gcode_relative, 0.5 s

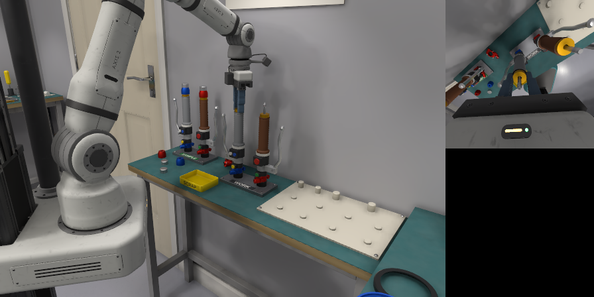R 478 291 252, -1 0 -100, 10 -100 0, 28. Camera 223 -719 499, 18 92 -35, 98 -20 0

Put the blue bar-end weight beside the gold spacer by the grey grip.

G91 G1 X0.1 Y0.0 Z2.8 A0.0 B0.0 C0.0 S37.8
